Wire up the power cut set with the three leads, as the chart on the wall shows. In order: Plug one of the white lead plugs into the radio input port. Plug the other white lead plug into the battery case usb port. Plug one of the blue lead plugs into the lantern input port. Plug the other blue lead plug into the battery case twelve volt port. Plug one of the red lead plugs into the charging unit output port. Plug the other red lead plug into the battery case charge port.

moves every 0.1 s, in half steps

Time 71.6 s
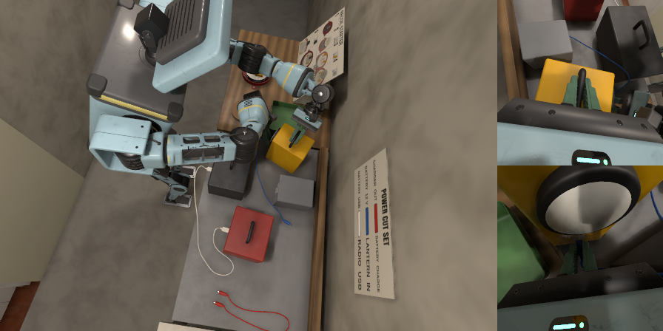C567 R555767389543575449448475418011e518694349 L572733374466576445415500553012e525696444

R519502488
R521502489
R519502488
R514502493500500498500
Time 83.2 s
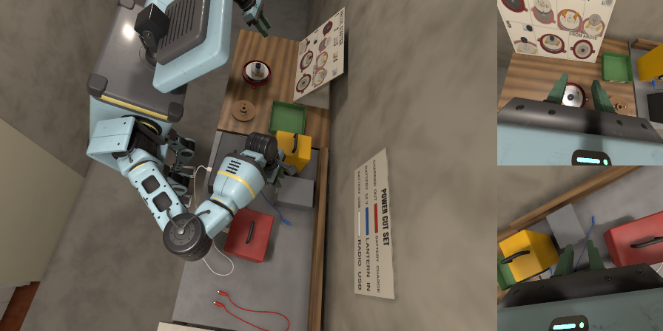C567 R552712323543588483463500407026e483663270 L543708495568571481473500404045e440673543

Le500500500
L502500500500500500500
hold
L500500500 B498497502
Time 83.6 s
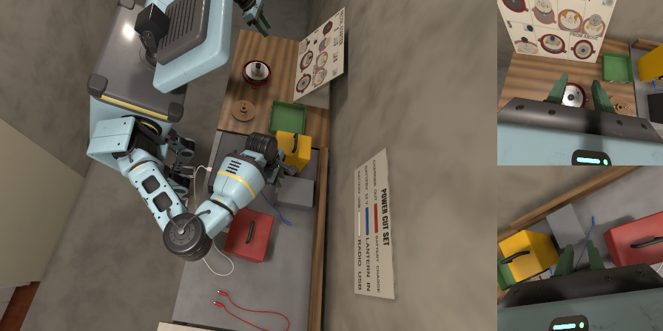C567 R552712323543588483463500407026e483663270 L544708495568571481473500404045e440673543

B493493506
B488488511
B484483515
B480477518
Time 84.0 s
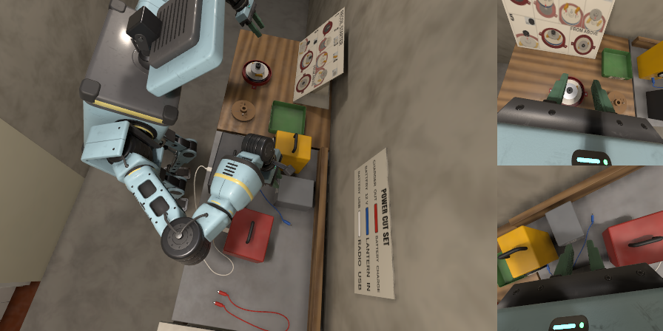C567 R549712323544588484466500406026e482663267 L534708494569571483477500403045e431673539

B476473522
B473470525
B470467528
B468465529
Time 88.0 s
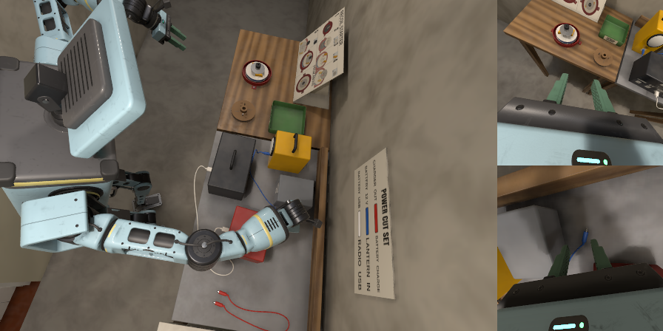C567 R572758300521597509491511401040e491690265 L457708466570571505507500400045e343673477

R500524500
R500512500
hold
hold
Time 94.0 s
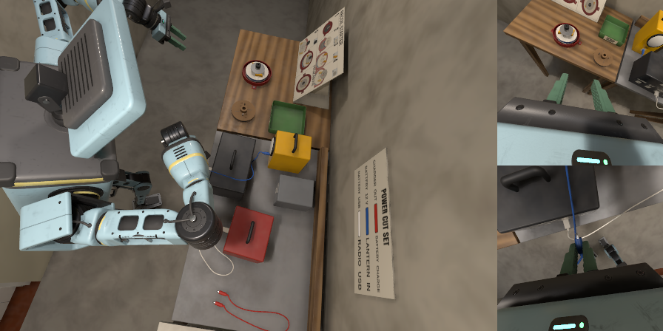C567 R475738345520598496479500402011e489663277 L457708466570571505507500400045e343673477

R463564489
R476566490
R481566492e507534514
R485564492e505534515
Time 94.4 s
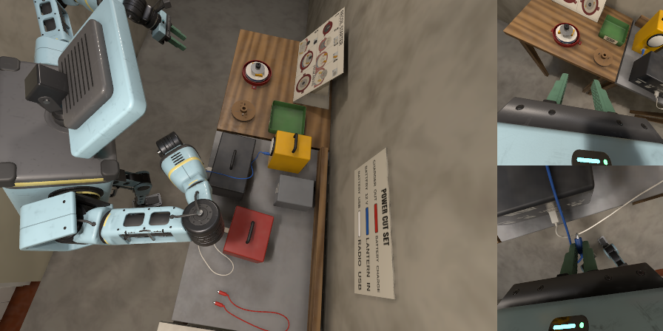C567 R469752343519598496479500402011e491671280 L457708466570571505507500400045e343673477

R487558495e506534512
R489544495
R493530496
hold
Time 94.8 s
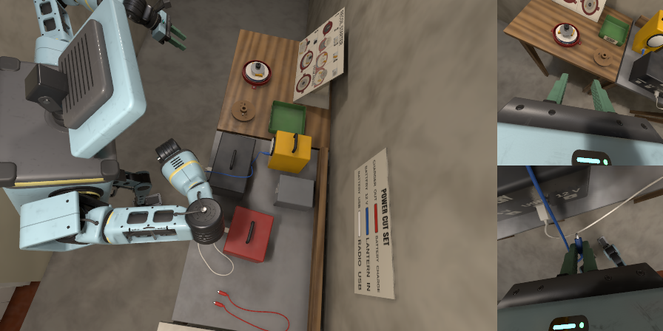C567 R467761342519598496480500402011e492677282 L457708466570571505507500400045e343673477

R500504500
hold
hold
hold
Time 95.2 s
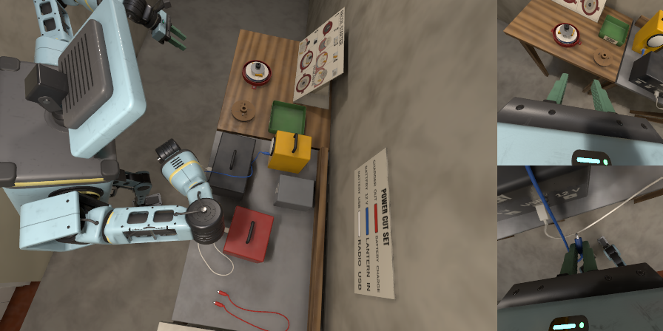C567 R467761342519598496480500402011e492678282 L457708466570571505507500400045e343673477

R507500497
R513500497
R515500497
R513500497
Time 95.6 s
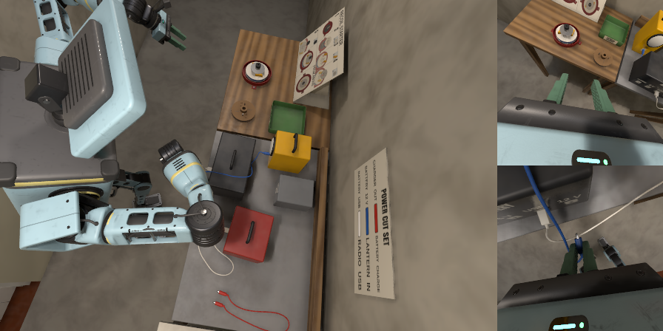C567 R470761342519598496480500402011e492677281 L457708466570571505507500400045e343673477

R509500498
hold
hold
hold
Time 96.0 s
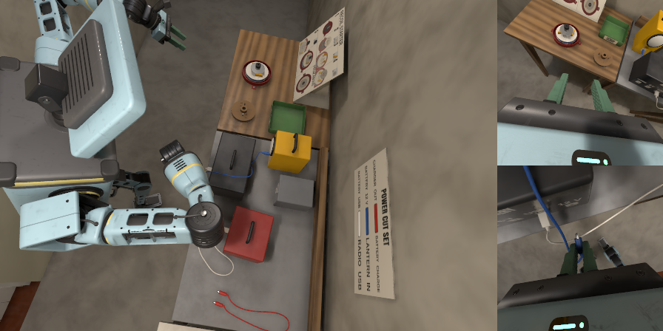C567 R471761342519598496480500402011e492677280 L457708466570571505507500400045e343673477

hold
R509506498
R519514496
R526520494
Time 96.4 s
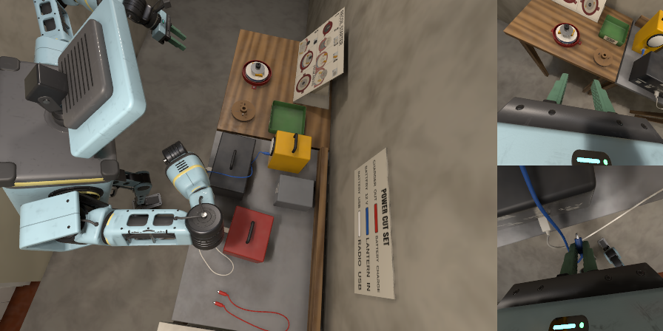C567 R473763341519598496480500402011e492678279 L457708466570571505507500400045e343673477

R530522495
R530524495
R528522494e499502494
R526516494e499498494
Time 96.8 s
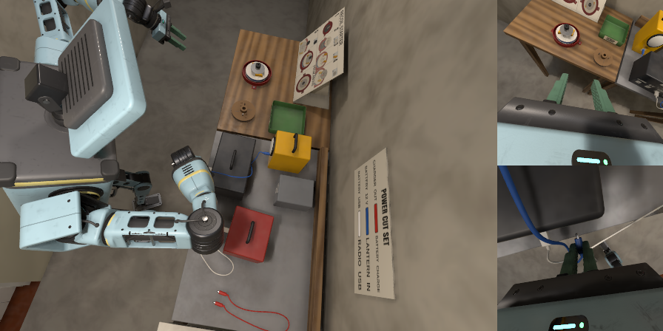C567 R479767340519598496480500402011e492680276 L457708466570571505507500400045e343673477

R522510495e497506493
R517506496e499504494
R515500499e499500496
R511502498498500500500
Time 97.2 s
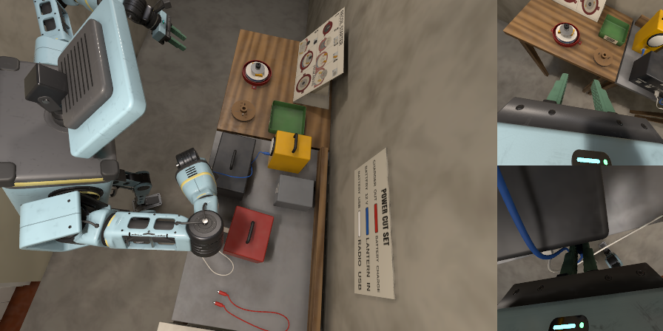C567 R483769339519598496480500402011e492681275 L457708466571571505507500400045e343673477

R513498499
R517500498
R521500497502500500500
R524500495502500500500
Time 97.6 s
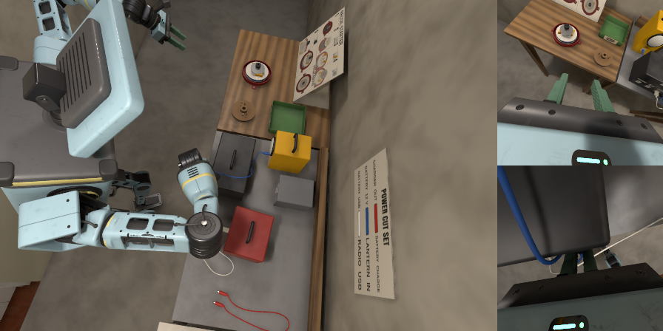C567 R484769339517598496480500402011e492681274 L456708466571571505507500400045e343673477

R526500496
R521500497
hold
hold
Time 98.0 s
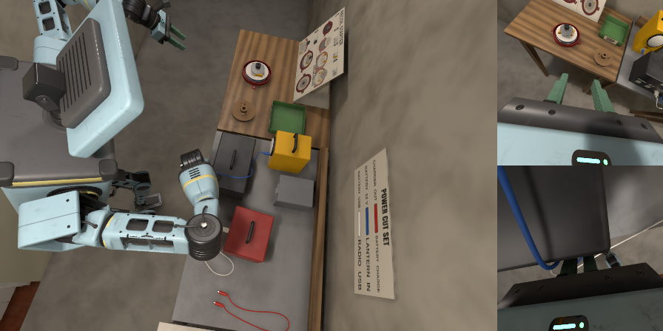C567 R485769338517599496480500402011e492681272 L456708466571571505507500400045e343673477

R511500498500500498500
R502498499500500500500
R498498500
R496500501
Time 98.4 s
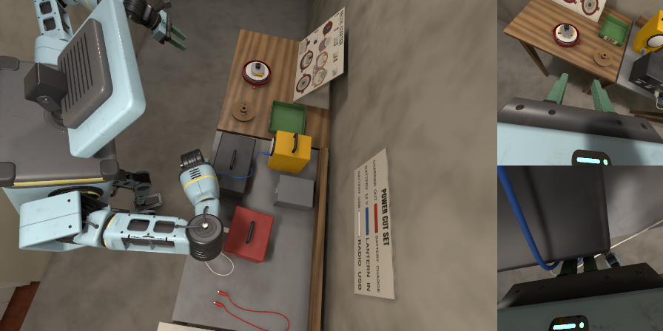C567 R485769338516599497480500402011e492681272 L457708466570571505507500400045e343673477

hold
hold
R496498501500500502515
hold
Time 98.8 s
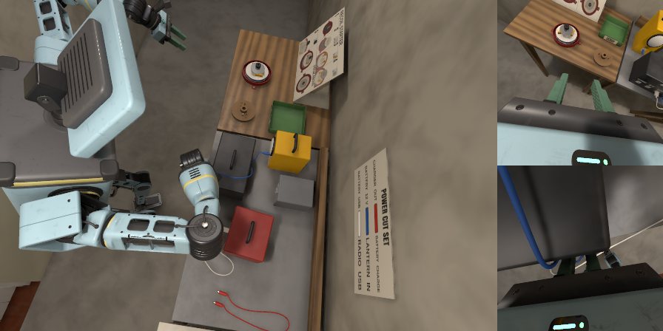C567 R485768339516599496480500402025e492681273 L457708466570571505507500400045e343673477

R498500501500500500500
hold
hold
hold
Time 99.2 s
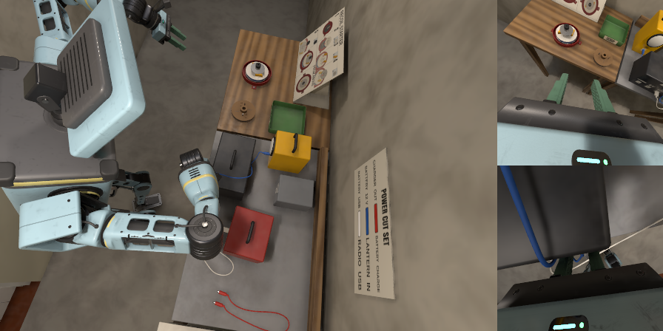C567 R484769339517599496480500402026e492681273 L457708466570571505507500400045e343673477

R498486500
R494470501
R489448502e497464497
R484432500500498500514e495454497
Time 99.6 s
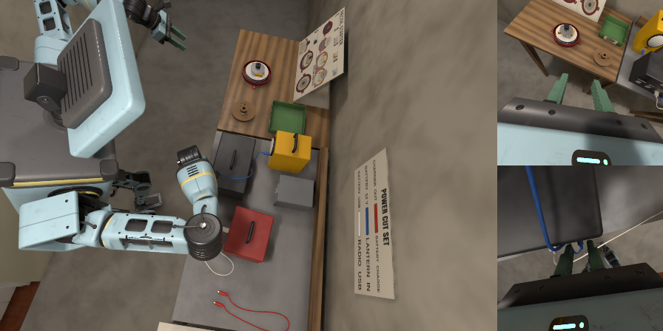C567 R483762339517599496480500402026e492677272 L457708466570571505507500400045e343673477

R481434492500494500500
R482450479500486500500
R486476464499476498500
R489502452499468498500
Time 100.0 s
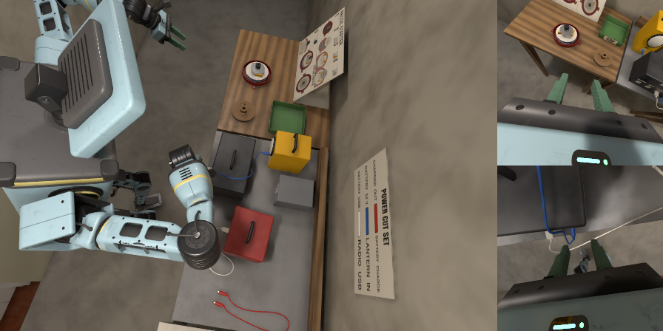C567 R479752333518598498494500400040e490670266 L457708466571571505507500400045e343673477

R498514448500464498500
R506516448500462498500e483502430
R516516448500460498500e478500435
R522514452500460498500
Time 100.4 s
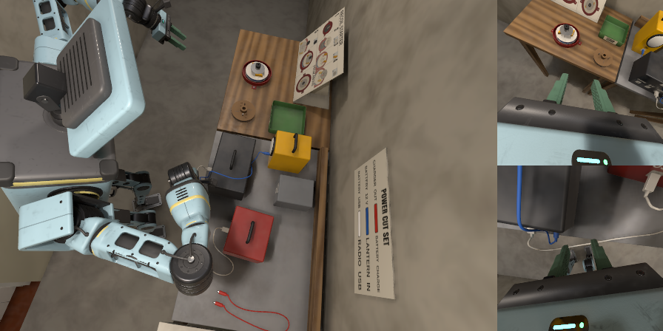C567 R481755322519598504522500403040e486671252 L457708466570571505507500400045e343672477

R524514452500462498500
R527508455500462498500
R527508455500462498500
R525506454500460498500
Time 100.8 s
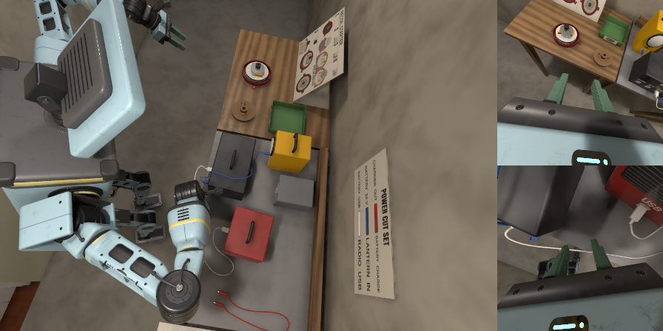C567 R486757314518598509546500411040e480673238 L457708466571571505507500400045e343673477

R521504454500460498500e458522433
R519502453500460498500
R515500452500462498500
R511498451501462496500e448520441
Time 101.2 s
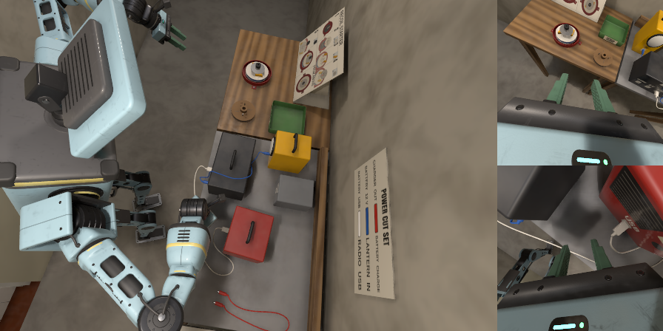C567 R490758302515598516572500431040e471676224 L457708466571571505507500400045e343673477

R506498450500462498500e445528444
R504498448500460498500e444518448
R502498447500460498500
R498498448500460498500
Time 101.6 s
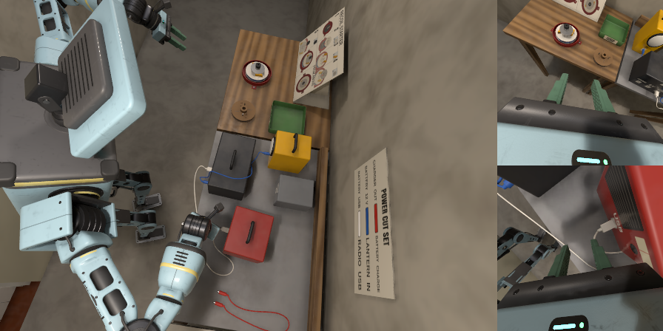C567 R490757293511597520587500451040e459681213 L457708466570571505507500400045e343673477

R496496448502460499500
R494498447502460500500
R492500445500462500500
R494500445500460498500
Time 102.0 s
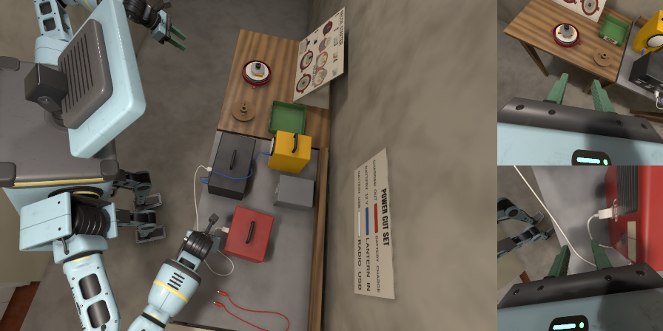C567 R489757280504597524598500481040e446684205 L457708466571571505507500400045e343673477

R498500448502460499500
R502500449502460500500
R504502449500462500500
R507502450500462500500
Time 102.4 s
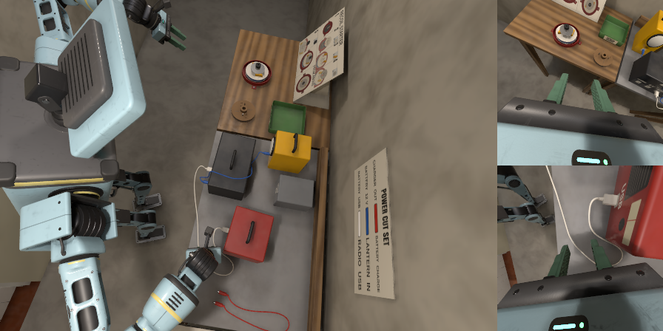C567 R489757269497597526599500510040e438687201 L457708466570571505507500400045e343673477

R511504451500460500500
R515504452502460500500
R519506455502460500500
R523506456500462500500
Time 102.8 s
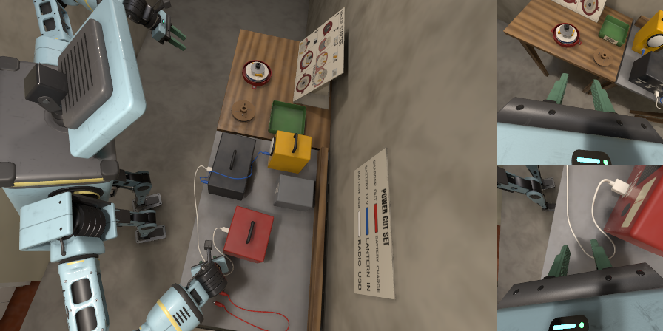C567 R493758259489596525592500539040e437687201 L457708466570571505507500400045e343673477

R525508456500462500500
R525508456502460500500
R525510456502460500500
R526510457500462500500
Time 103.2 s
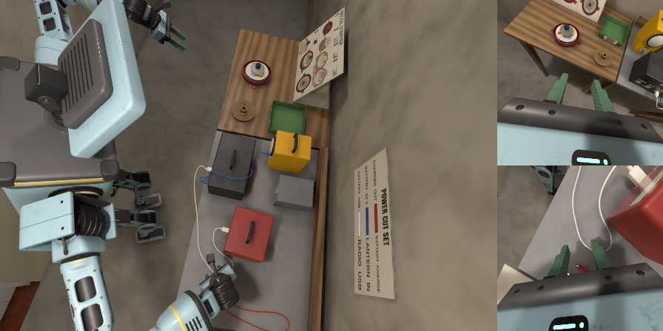C567 R498760249482596522577500564040e441686203 L457708466570571505507500400045e343673477

R526512457500462500500
R526514459500460502500
R526514459500460502500
R526516457500460500500
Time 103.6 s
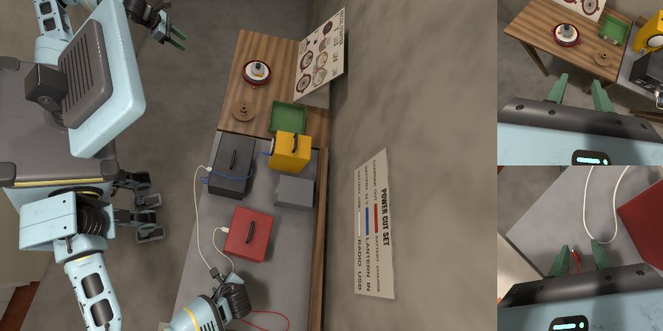C567 R503762241475595517559500581040e448685206 L457708466570571505507500400045e343673477

R524516458500462500500
R521516462500466502500
R517512471500474500500
R512508482500484500500e516494510
